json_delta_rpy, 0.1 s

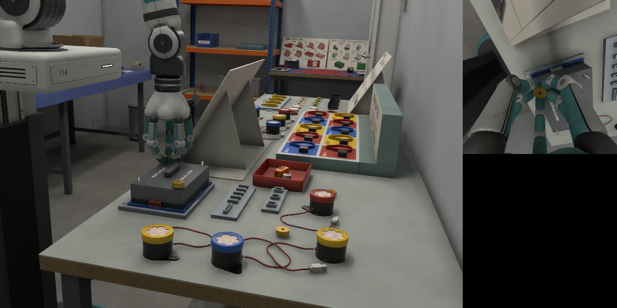R 370 32 872, 0 0 -100, 29 -96 0, 21, tips 0 -18 146, 18 -6 146, 11 15 146, -11 15 146, -17 -6 147. Base. Camera 758 -904 1168, -24 93 -28, 97 26 4

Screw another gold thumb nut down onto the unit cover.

{"arm": {"grip": 0.14}}
